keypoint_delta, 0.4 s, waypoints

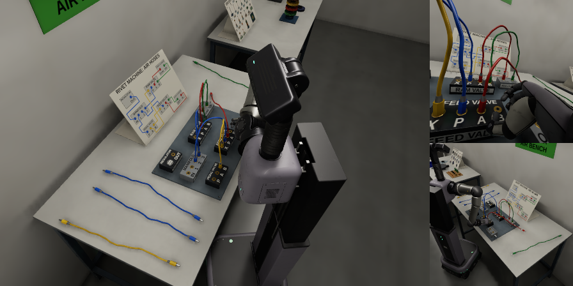R 132 1054 991, -67 73 -16, -48 -26 84, 15, tips 14 20 90, 14 59 92, 5 36 62, -8 34 56. Base. Camera 1118, 3 76 65, 100 -4 0

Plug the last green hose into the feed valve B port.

R508346512519508484507507487t500500500i500501500m500500500r500500500
